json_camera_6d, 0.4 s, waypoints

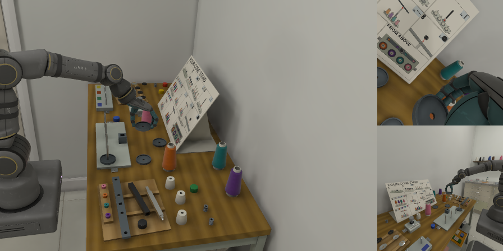R -162 -4 1198, -9 86 51, 99 2 13, 50, tips 13 9 105, 18 71 105, 3 72 105. Base. Camera 780, 10 -86 -51
{"arm": {"position": [-0.162, -0.004, 1.198], "rotation": [-0.103, -0.517, 0.850, 0.991, 0.020, 0.132], "gripper": 0.050, "thumb": [0.013, 0.009, 0.105], "index": [0.018, 0.071, 0.105], "middle": [0.003, 0.072, 0.105]}, "base": [0.000, 0.000, 0.000]}

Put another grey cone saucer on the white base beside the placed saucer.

{"arm": {"position": [-0.272, -0.019, 1.230], "rotation": [0.160, -0.494, 0.855, 0.982, 0.164, -0.089], "gripper": 0.035, "thumb": [0.014, 0.025, 0.103], "index": [0.017, 0.059, 0.105], "middle": [0.003, 0.066, 0.104]}, "base": [0.000, 0.000, 0.000]}
